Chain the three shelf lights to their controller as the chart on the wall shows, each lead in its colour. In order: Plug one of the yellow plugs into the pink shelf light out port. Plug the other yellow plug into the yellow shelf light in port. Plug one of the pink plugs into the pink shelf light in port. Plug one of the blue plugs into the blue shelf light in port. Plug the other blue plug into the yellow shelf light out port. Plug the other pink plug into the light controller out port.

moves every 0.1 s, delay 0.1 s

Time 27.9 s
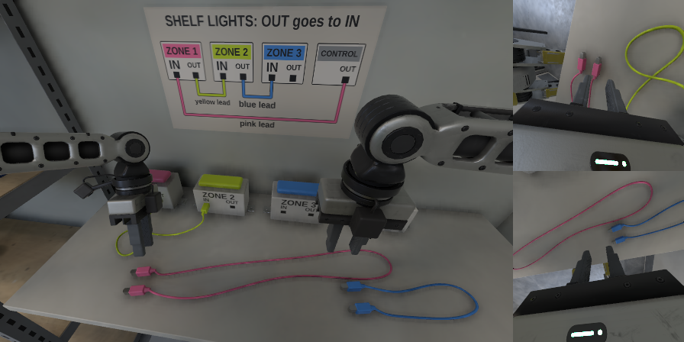C536 R535581299500600500599500488028e606530283 L438603312504591459492542591028e395528281 E497536

hold
hold
hold
hold
L500508497500501500492
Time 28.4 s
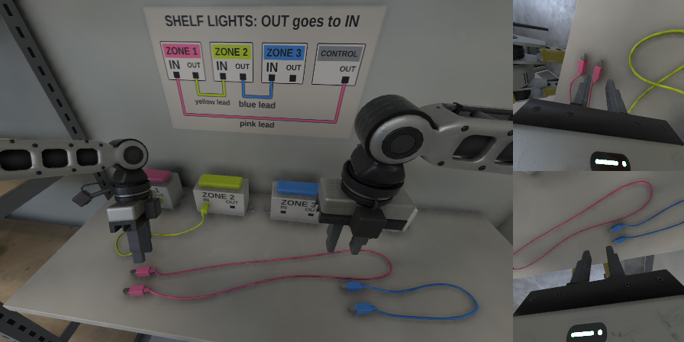C536 R535581299500600500599500488028e606530283 L438605311505591458490543590028e395529281 E497536

L500515494e501502501
L500516494e500502500
L501511496e499503499
L500508497
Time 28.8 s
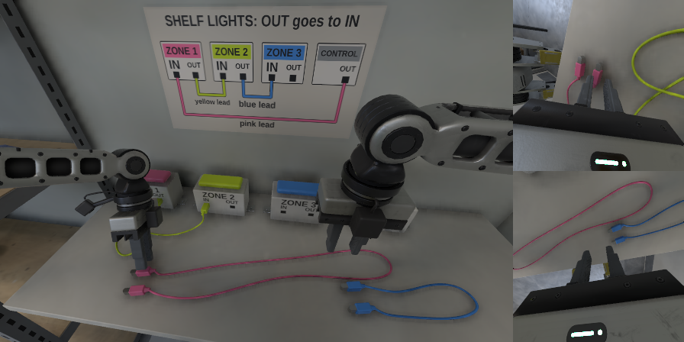C536 R535581299500600500599500488028e606530283 L438610309504591458491542590020e395530281 E497536

L500506497
L501503496
L501502493
L501504492
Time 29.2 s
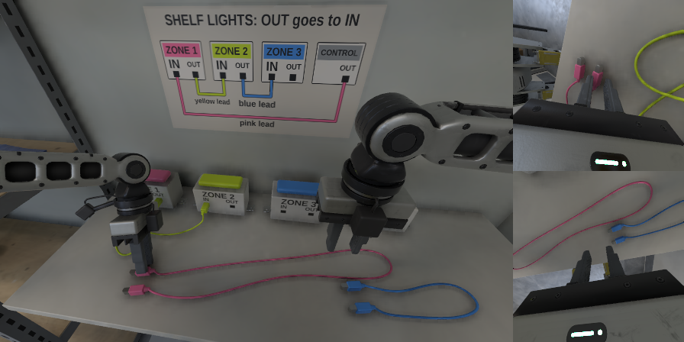C536 R535581299500600500599500488028e606530283 L439611308504590458491543590020e395530281 E497536

L501506492
L501505495
hold
L500503498500500500480
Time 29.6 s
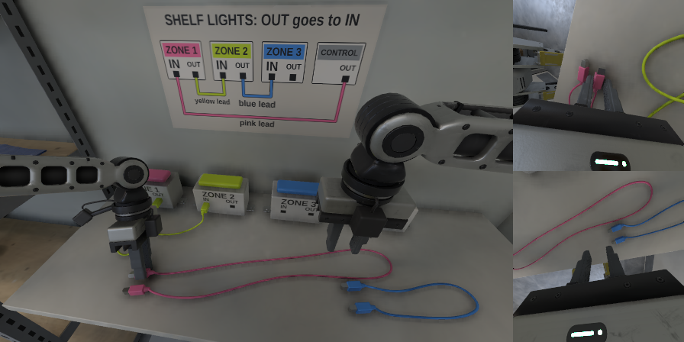C536 R535581299500600500599500488028e606530283 L439612305504591458491542590020e393531280 E497536

hold
hold
hold
hold
L500502499
